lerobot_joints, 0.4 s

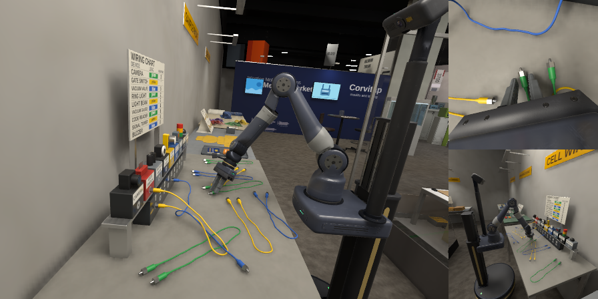R joints 17 45 101 61 26 -104, 538 -55 25, 42 27 -87, 56 -83 1, 23. Torso joints 530. Base. Camera 529 899 474, -2 -97 -26, -100 0 9
{"j1.pos": 16.8, "j2.pos": 45.1, "j3.pos": 100.8, "j4.pos": 60.5, "j5.pos": 26.1, "j6.pos": -104.4, "grip.pos": 21, "t1.pos": 530.0, "forward.pos": 0.0, "left.pos": 0.0, "turn_left.pos": 0.0}

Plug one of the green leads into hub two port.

{"j1.pos": 16.8, "j2.pos": 46.8, "j3.pos": 100.7, "j4.pos": 63.4, "j5.pos": 25.3, "j6.pos": -107.6, "grip.pos": 21, "t1.pos": 530.0, "forward.pos": 0.0, "left.pos": 0.0, "turn_left.pos": 0.0}
